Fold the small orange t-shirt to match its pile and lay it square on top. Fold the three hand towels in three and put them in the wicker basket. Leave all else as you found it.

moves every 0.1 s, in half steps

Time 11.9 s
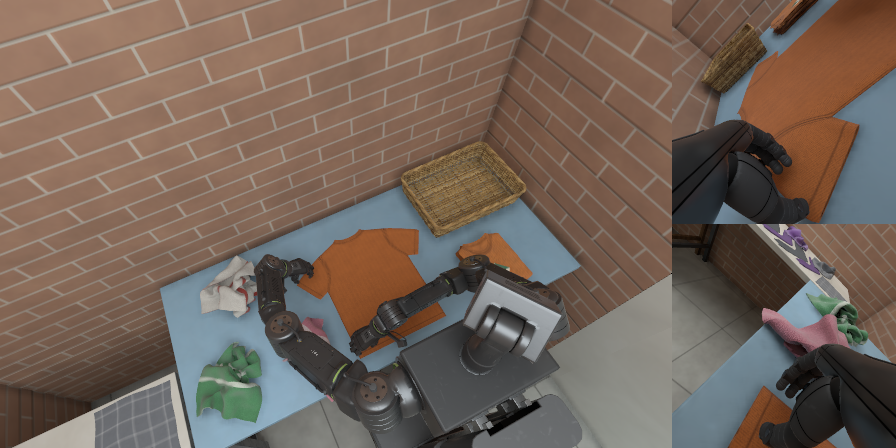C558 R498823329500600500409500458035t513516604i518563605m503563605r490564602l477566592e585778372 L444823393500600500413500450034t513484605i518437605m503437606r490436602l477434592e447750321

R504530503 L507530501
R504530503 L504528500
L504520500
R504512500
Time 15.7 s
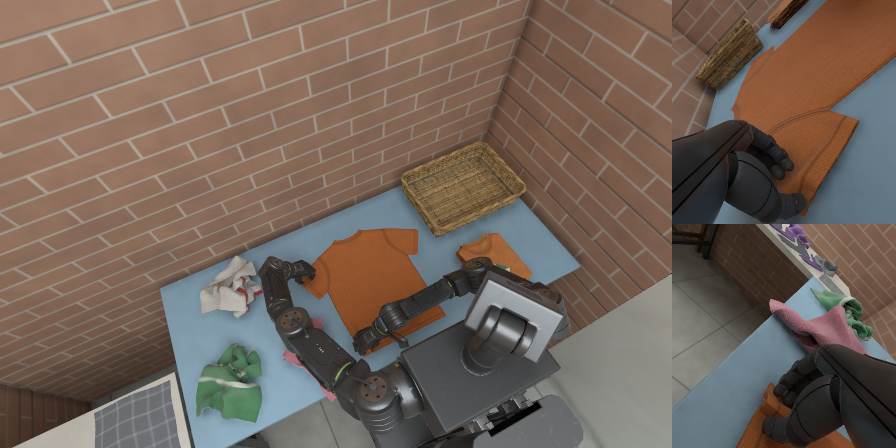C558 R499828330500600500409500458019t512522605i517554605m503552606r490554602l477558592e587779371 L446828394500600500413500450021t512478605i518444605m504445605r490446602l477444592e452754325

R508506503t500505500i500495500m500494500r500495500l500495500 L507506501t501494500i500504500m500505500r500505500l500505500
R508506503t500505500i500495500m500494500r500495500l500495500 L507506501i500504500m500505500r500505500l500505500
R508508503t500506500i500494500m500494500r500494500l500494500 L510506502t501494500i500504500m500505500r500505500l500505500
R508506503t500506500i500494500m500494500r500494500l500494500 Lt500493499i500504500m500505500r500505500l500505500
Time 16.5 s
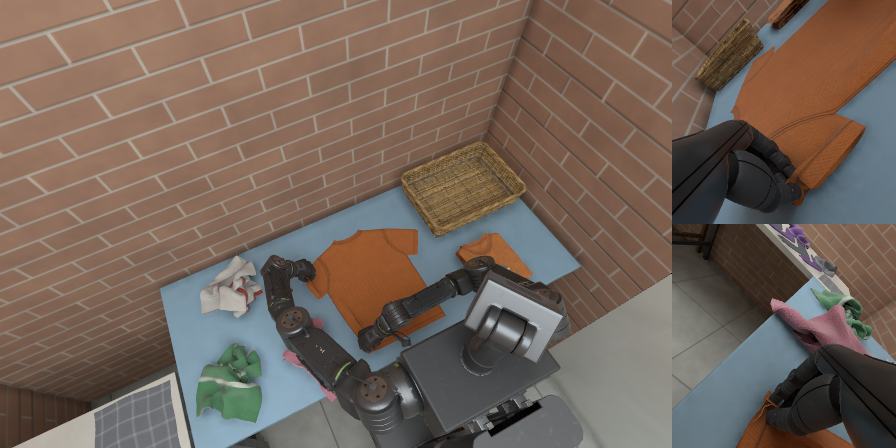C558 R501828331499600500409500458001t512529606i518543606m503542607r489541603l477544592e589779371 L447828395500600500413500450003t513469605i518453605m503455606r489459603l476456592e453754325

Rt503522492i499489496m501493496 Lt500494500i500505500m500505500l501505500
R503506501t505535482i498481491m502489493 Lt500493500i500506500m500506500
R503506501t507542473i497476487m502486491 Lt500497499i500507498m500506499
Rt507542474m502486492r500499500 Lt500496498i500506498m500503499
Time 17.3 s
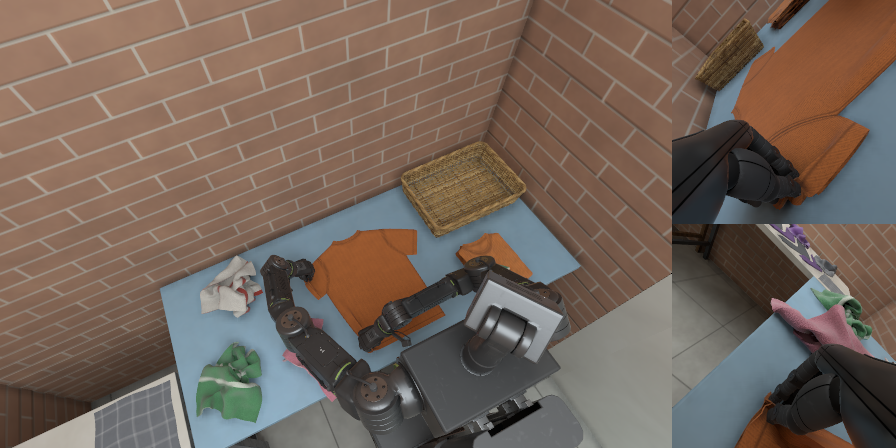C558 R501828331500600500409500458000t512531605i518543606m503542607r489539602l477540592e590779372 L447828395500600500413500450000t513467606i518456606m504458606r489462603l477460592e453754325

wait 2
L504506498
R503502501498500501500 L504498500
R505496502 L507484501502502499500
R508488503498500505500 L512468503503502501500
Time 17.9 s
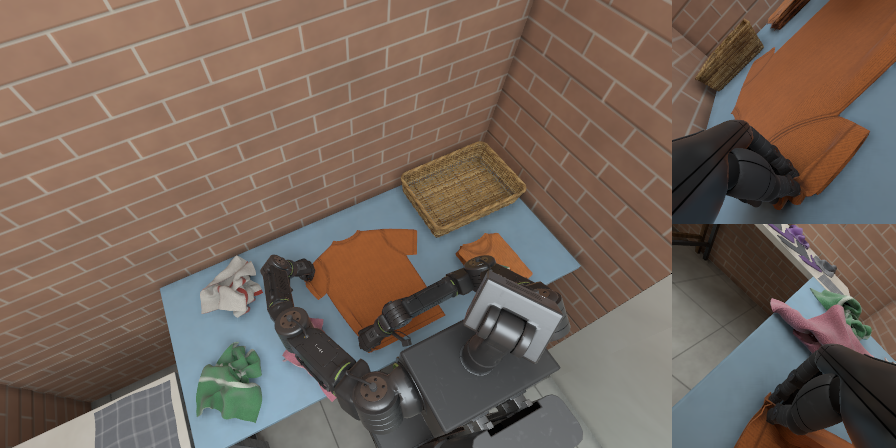C558 R501828331499600500409499458000t512531605i518543606m503542607r489539602l477540592e590779372 L448827395500600500413500451000t513466606i518456606m504458606r489462603l477460592e452753324

R512482503497500508500 L520452504505500502500
R514478502495500509500 L524446504505500502500
R515478504493500510500 L527446505505500502500
R513482505493500510500 L530452508506500504500
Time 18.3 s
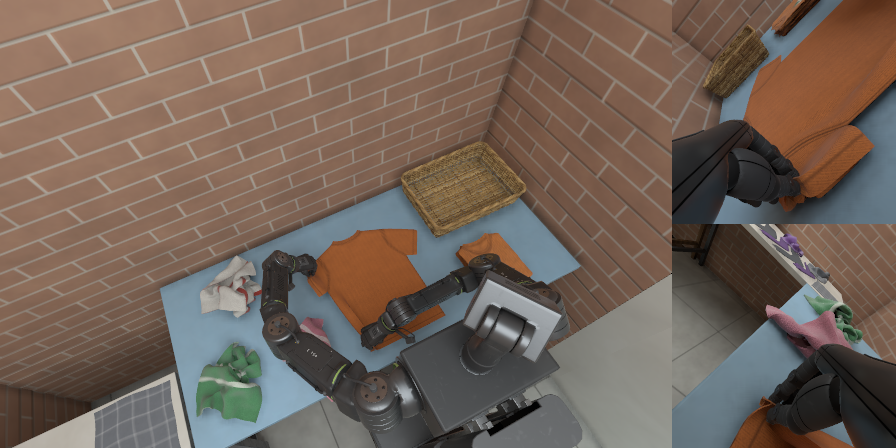C558 R503824332495600497409494458000t512531605i518543606m503543607r489539602l477540592e594778373 L451819396498600503413500451000t513466606i518456606m504458606r489462603l477460592e445748319

R514484507494500511500 L532458512506500504500
R516486506494500511500 L535462514506500504500
R516486506495500513500 L540464514506502504500e492472502
R518488505495500513500 L545466516505502506500
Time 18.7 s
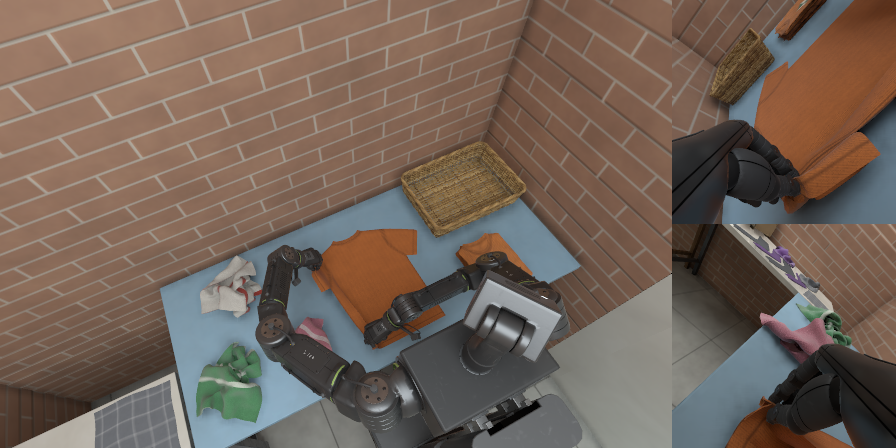C558 R505821333488599494410487459000t512531605i518543606m503543607r489539602l477540592e599777374 L456812399496600506413499451000t513466606i518456606m504458606r489462603l477460592e442744317

R519488507493500514500 L548468517506500508500
R519490507493500514500 L553472519504500509500
R519490507493500514500 L556476520504500509500
R519494507493500514500 L555480523502500510500
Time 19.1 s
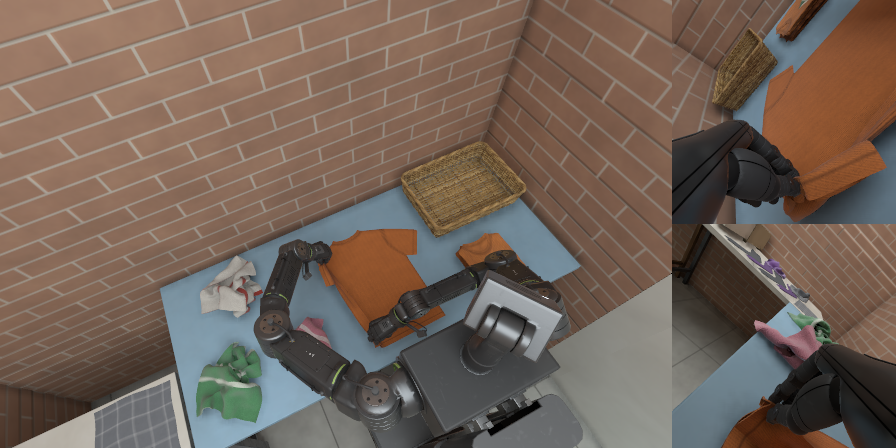C558 R507819334480597491411478459000t512531605i518543606m503543607r489539602l477540592e606776375 L464807402490599509413496451000t513466606i518456606m504458606r489462603l477460592e442740319

R519496507493500514500 L552482522502500510500
R516498506494500511500 L546488518502502508500
R512500503495500509500 L535492512503500507500e510482522
L523496507
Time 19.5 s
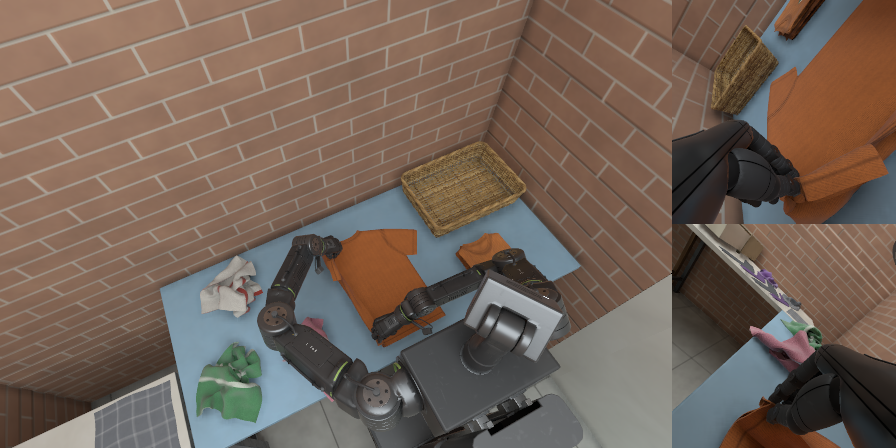C558 R510818335473595487413470460000t512531605i518543606m503543607r489539602l477540592e611775375 L472804406485598510413492451000t513466606i518456606m504458606r489462603l477460592e444737323

hold
hold
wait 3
L501502497
hold
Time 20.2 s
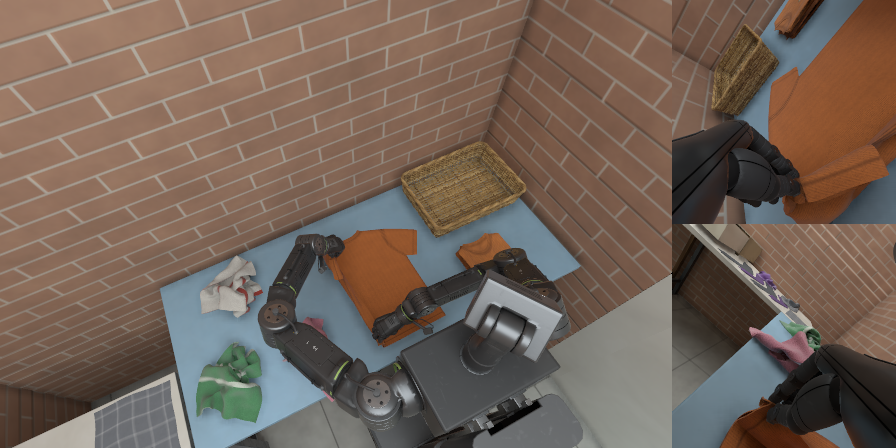C558 R510818335472595487414469460000t512531605i518543606m503543607r489539602l477540592e611775375 L473804406484598511413492451000t513466606i518456606m504458606r489462603l477460592e444736323

hold
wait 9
R504502498499500503500 L512502503500500504500
R507502501498500505500 L524504509498502510500
R512504503495500509500 L541506516499502516500
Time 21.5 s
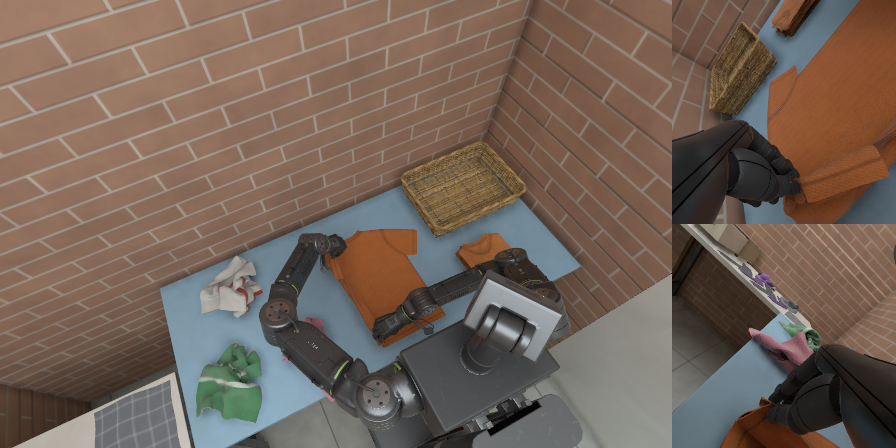C558 R510818335471595486414467461000t512531605i518543606m503543607r489539602l477540592e612775375 L475804407481598510413489452000t513466606i518456606m504458606r489462603l477460592e445736324

R516504506494500511500 L551510520498502523500
R519506507495500513500 L559514523498500525500
R518506505495500513500 L559516523498502528500
R518508505493500514500 L557520522498502528500e560480558
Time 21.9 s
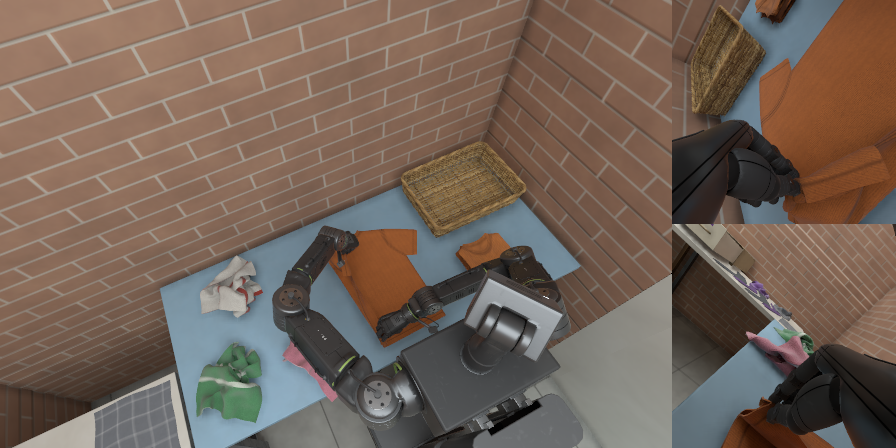C558 R513819336464592483417460462000t512531605i518543606m503543607r489539602l477540592e616773376 L484807411467594509416475453000t513466606i518456606m504458606r489462603l477460592e452733332

R515508504493500514500 L552522522498502528500
R515510504493500514500i497476487 L549526519497502526500
R513510505494500511500m502484491 L548528517495504527500
R512512503494500511500 L544532515495504527500
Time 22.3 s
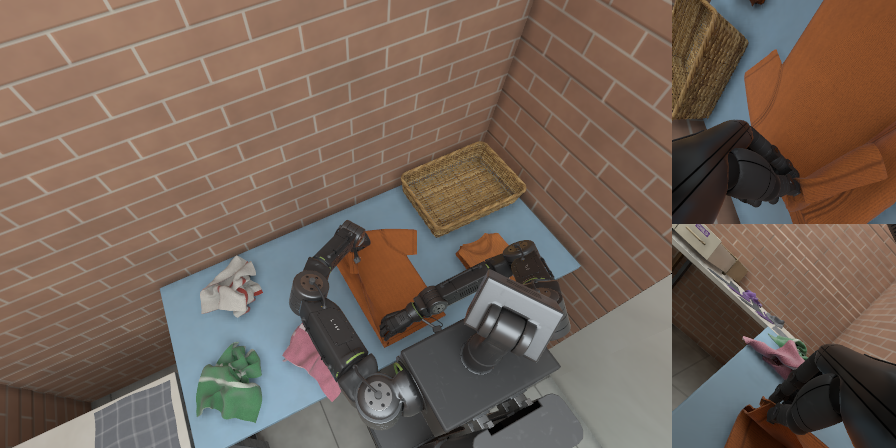C558 R515820337456588480420452463000t512531605i518543606m503543607r489539602l477540592e618769378 L492811415453588507420461455000t513466606i518456606m504458606r489462603l477460592e463732341

R512516503494500511500 L543538515495504527500
R511520504494500511500t507542474 L540544514495504527500
R511522504494500511500 L537548513494504525500
R509522505495502509500 L534550511494504525500e582548519
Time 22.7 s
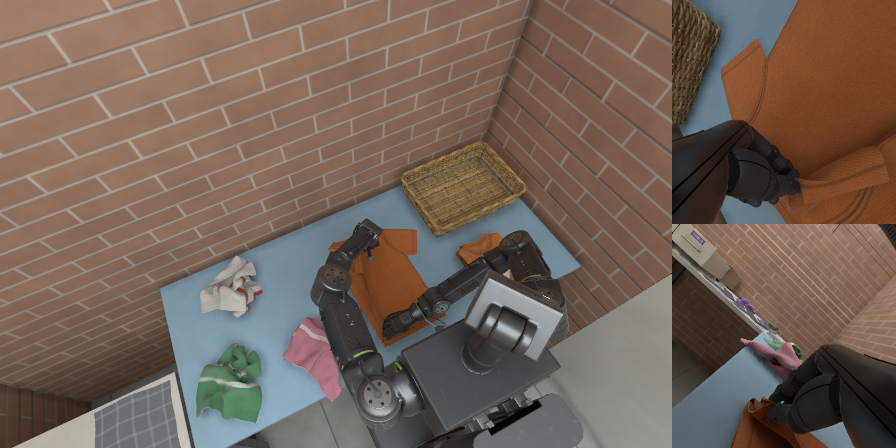C558 R517823338450584477424445465000t512531605i518543606m502543607r489539602l477540592e615764383 L498818417440580505426447458000t513465606i518456606m504458606r489462603l477460592e476736347

R508522503495500509500 L528548509495504522500e578554512
R507518501 L522542505495504518500e569550505
R504514498498500505500 L516532501497502512500e554538501
R501510497 L508520498499502507500
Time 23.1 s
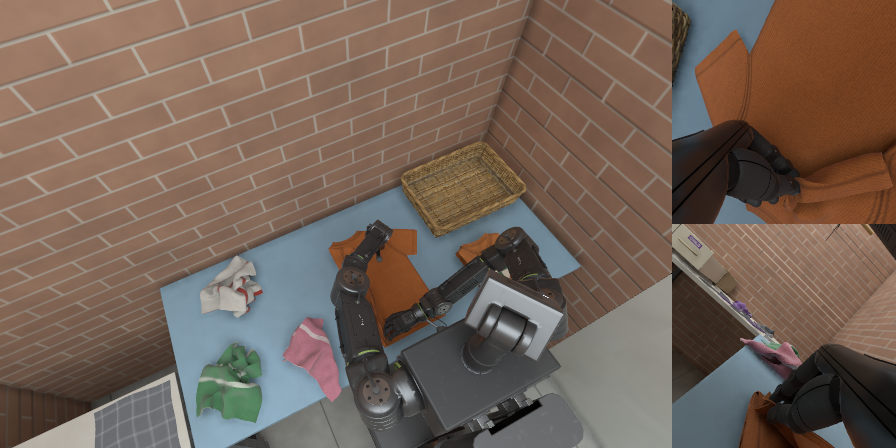C558 R518825339447581475426442466000t512531605i518543606m502543607r489539602l477540592e613762385 L502824419433574504431439461000t513465605i518456606m504458606r489462603l477460592e488745348

L504510498
hold
hold
L499500498501500502500
hold
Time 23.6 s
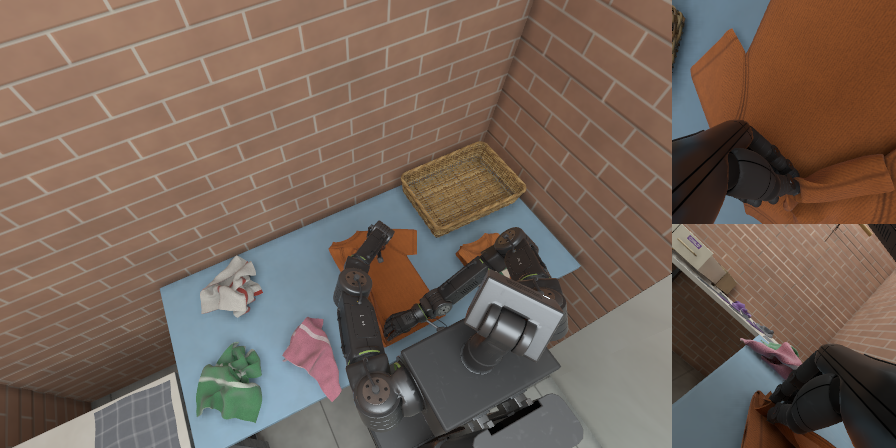C558 R518826338447581475426441466000t512531605i518543606m502543607r489539602l477540592e612762385 L502825419432573504431438461000t513465605i518456606m504458606r489462603l477460592e490746348

hold
hold
hold
R496502497 L496500495
hold
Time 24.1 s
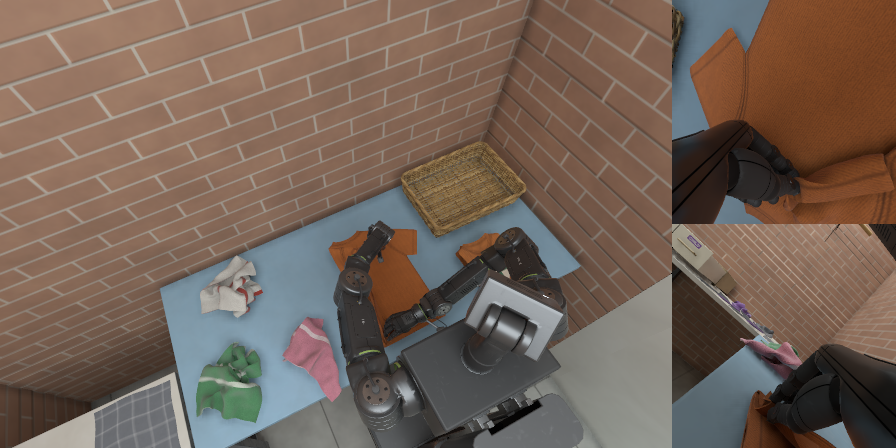C558 R518826338447581475426441466000t512531605i518543606m502543607r489539602l477540592e612762385 L502825419432573504432438461000t513465605i518456606m504458606r489462603l477460592e490746348

hold
hold
hold
R501502497501500497500t506538478i497479489m502487492r500501500l500501500 L501500497500500496500t505462477i498522489m501511493r500498500l499498500
R501500497504500494500t503521490i499494497m501498496r500507501l498507501 L501500497500498491500t502480490i499508495m500501497r500494500l498492501
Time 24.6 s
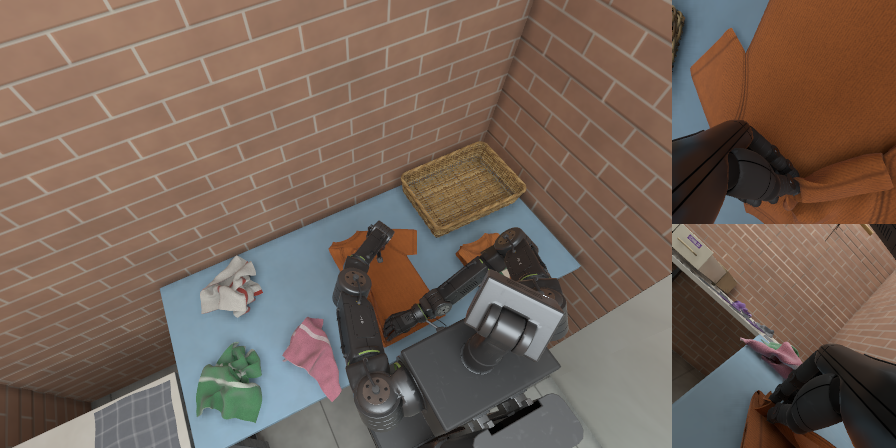C558 R518826338447581476426442466000t512531605i518543606m503544607r489539602l477541592e612763385 L502825419432574504431439461000t513465605i518455606m502458606r489461602l477459592e490746348

R499500498506500489500t501498499i500508500m501509498r500515501l499514501 L502500499502496486500t500505498i500493499m500488500r499486500l499484500e484508494
R499500498508500483500t500489500i499514500m500512500r500515500l500517500 L502500499503496483500t500514499i500490499m501488500r500485500l500482500
R500498496509500481500t501486500i500514499m500513499r501510499l501512499 L502500499504494480500t500517500i500487499m501486500l501489500
R502498499510500480500m500509499r500507499l501505499e541538461 L502500499503494479500i500490500m501492500r501492500l501494499e478512491
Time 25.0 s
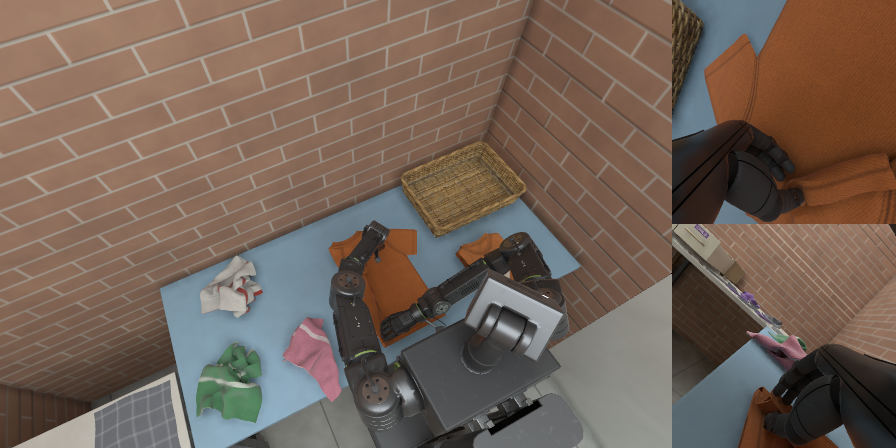C558 R518825338455587479421451464022t513522605i518557606m503557606r490554602l476557592e616765382 L502825419440580503426446458021t513477604i518444605m503444605r489446602l476442592e486747347

R504498498509498482500t500496500i500503500m500503499l501503499e536540459 L502500499501494479500t500505500i500496500m500497499r500495500
R504500500510500484500r500503500 L500500500502496481500
R502500499507500486500t500501500 L500500500502498486500t500499500m500501500e485512492
R500502500506500489500i500499500l500501500 L499500498502498490500
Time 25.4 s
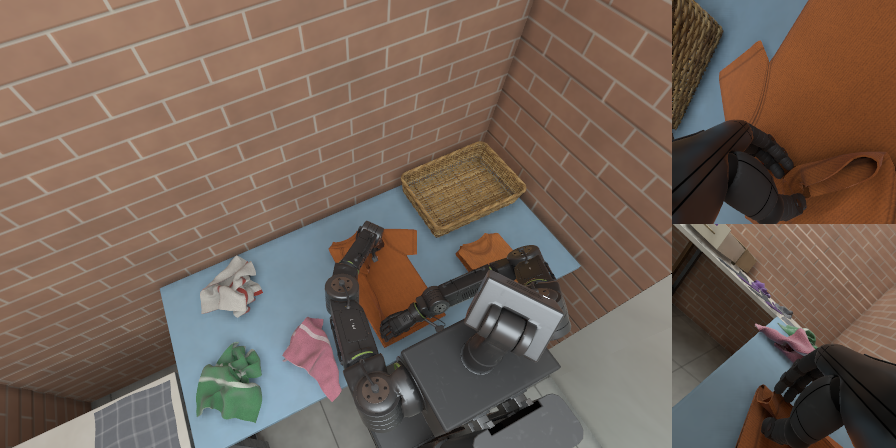C558 R519825339464592483417461462025t513520604i518558606m503558605r490558602l477559592e621772375 L503825419448586503422455456025t513480604i518442605m503442605r489442602l477441591e483749345

hold
L499502498
L501502497501500497500
hold
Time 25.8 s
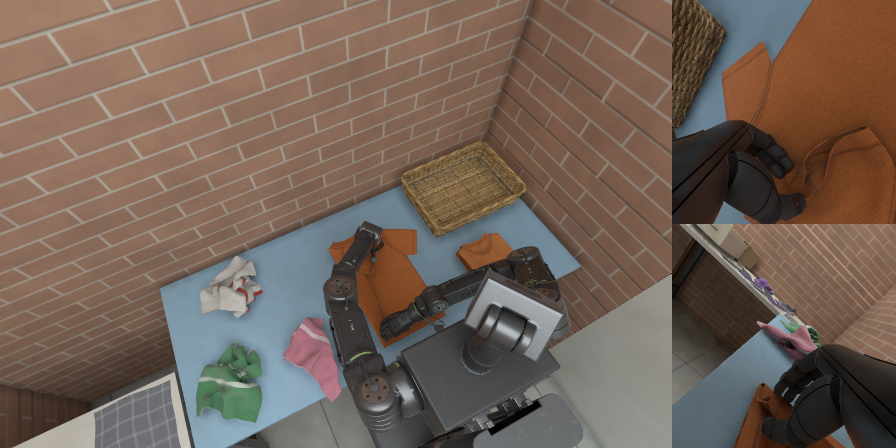C558 R519825339466593484416462461025t513521604i518558606m503558605r490558602l477560592e621773374 L503825419450587503422456456024t513479604i518442605m504443605r489442602l477441591e482750345

hold
hold
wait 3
R502500499501500497500t500496500i500504500m500504500r500505500l500505500 L504500500503500496500t500504500i500496500m500495500r500495500l500495500
R504500500502500495500 L511500504505500491500
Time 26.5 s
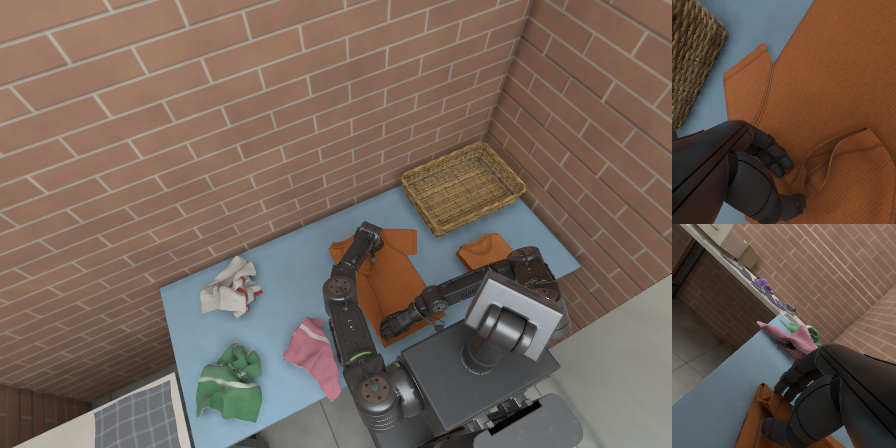C558 R519825339467593484416463461028t513519604i518560606m503560605r490560602l477562592e621773374 L504825419451587504421458455028t512481604i518440605m504440605r489440602l477438591e482750345

R512500501505500491500 L519498507507500486500t500504500
R518500505507500488500l500501500 L524498509509500482500
R524500509508502485500 L524496509510498480500
R530500512508502483500 L522496509509498478500
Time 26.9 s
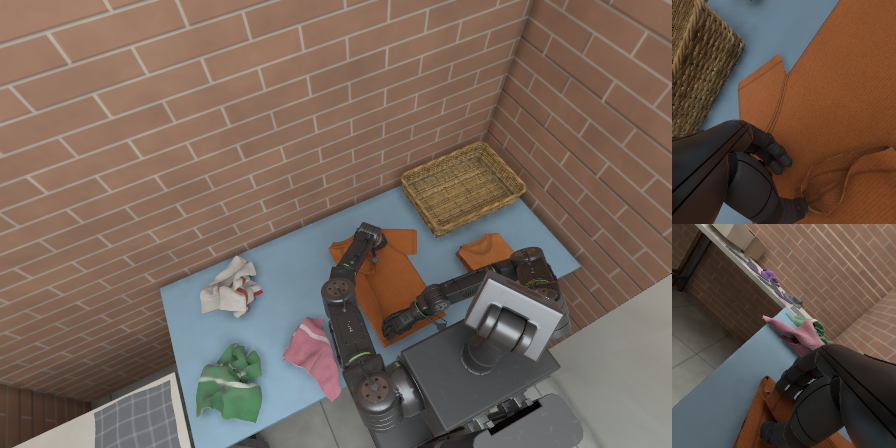C558 R523825341473596488413471460032t513517604i518562606m503562605r490563602l477564592e623772374 L508824421461592508417468453033t512483604i518438605m504438605r489437602l477436591e481752344

R535498514508500483500 L516494506509498476500
R539496517509500482500 L512490503509498476500
R544482523510502480500 L510480498508498474500
R551468529511504477500 L509466496507500472500
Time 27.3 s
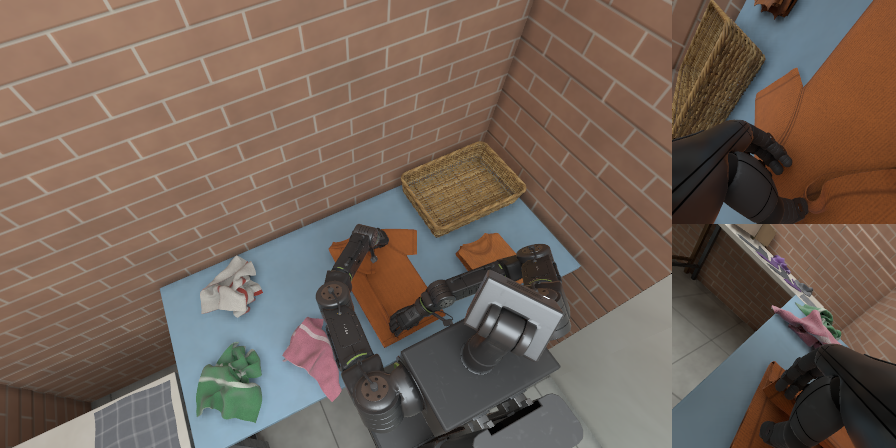C558 R530823344484598493410482460033t513517604i518562606m503562605r490563602l477564592e627769375 L511822422474596512414483451033t512483604i518438605m504438605r489437602l477436591e478753342

R559450536510506475500 L508450489504500471500
R567440544510508475500 L509440482504500471500
R569438549508510479500 L509442478502500475500
R571442553506512484500 L510450473497500479500
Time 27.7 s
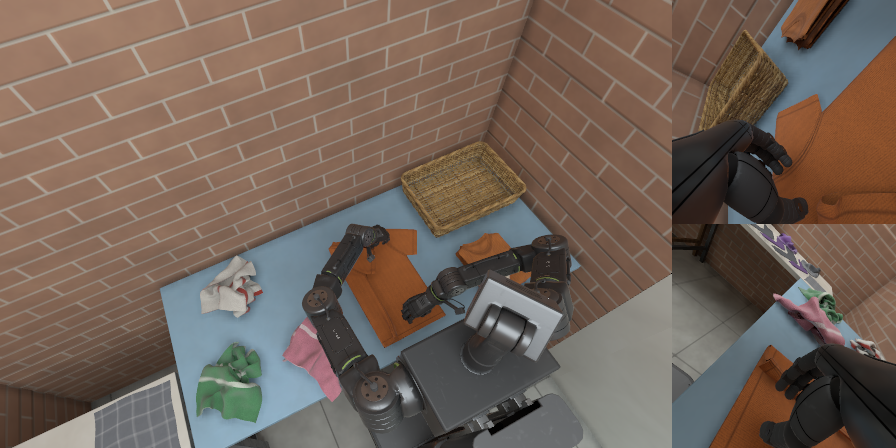C558 R542813352497600499407497464033t513517604i518562606m503562605r490563602l477564592e635760377 L513813420489598514413497451033t512483604i518438605m504438605r489437602l477436591e470753338

R570454560504514489500 L512464468493500486500
R572464568502514495500 L514476458491500491500
R573472581501516497500 L518484443490500493500
R574472591500518500500 L518488430490502493500
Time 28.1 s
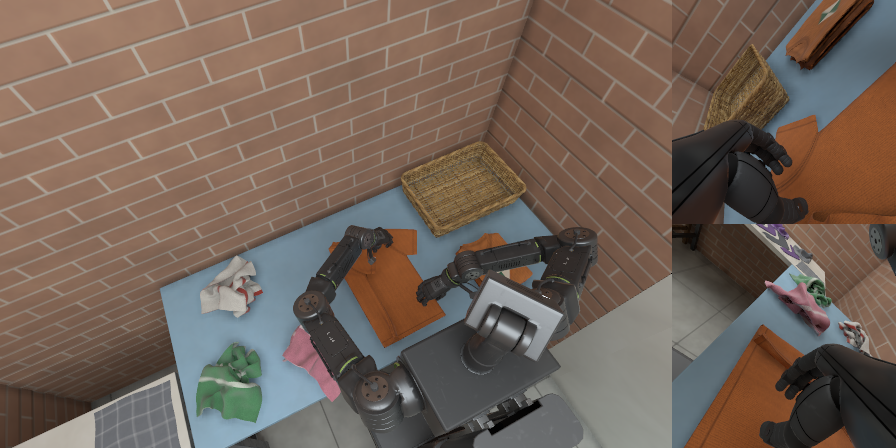C558 R555807365500600500404500472033t513517604i518562606m503562605r490563602l477564592e647748375 L516808413495599509413500451033t512483604i518438605m504438605r489437602l477436591e464752335

R572476601500522500500 L518492416490504493500
R567478610500524500500 L520494407490504493500e452494463
R560480613499524498500 L521494399490504493500
R551482613502524499500 L525494398490504493500
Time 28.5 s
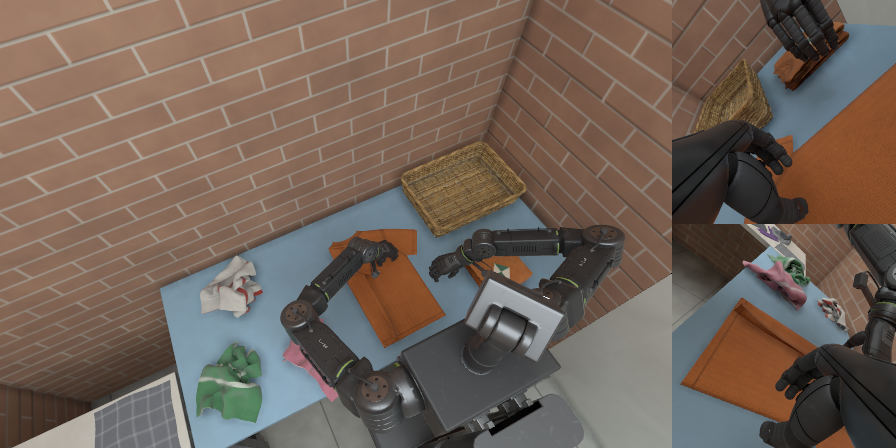C558 R566803384500600500401500485033t513517604i518562606m503562605r490563602l477564592e656737370 L519806397498600504412501453033t512483604i518438605m504438605r489437602l477436591e455752329

R537486606502524499500 L526498400491504495500
R524490599502524499500 L527498403492504497500
R504494589502522499500 L530500409495504498500
R486498579502522499500 L535502415496504500500
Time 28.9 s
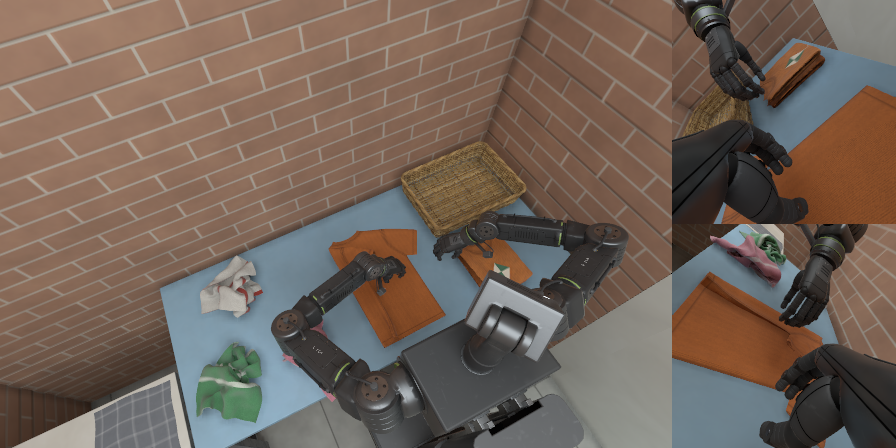C558 R570801401500600500400500499033t513517604i518562606m503562605r490563602l477564592e656735370 L524806381500600501411500455033t512483604i518438605m504438605r489437602l477436591e450753322

R470504572504522498500 L543506422497504499500
R462508569506522499500e460514537 L553508429497504499500
R454510568508522498500e455520536 L563510431
R450514568511522499500e450518539 L571512434500504500500
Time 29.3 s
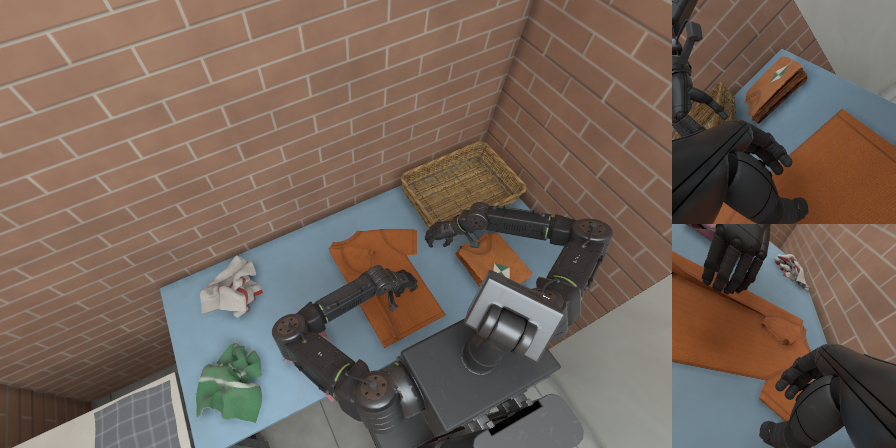C558 R564802413501600502401500512033t513517604i518562606m503562605r490563602l477564592e650739376 L534807369500600500410500456033t512483604i518438605m504438605r489437602l477436591e450755320

R447516567511522499500e446526536 L575516438
R446518563513520499500 L576516445500504500500
R448522560512518497500 L575518452
R450524554512518497500 L570518461
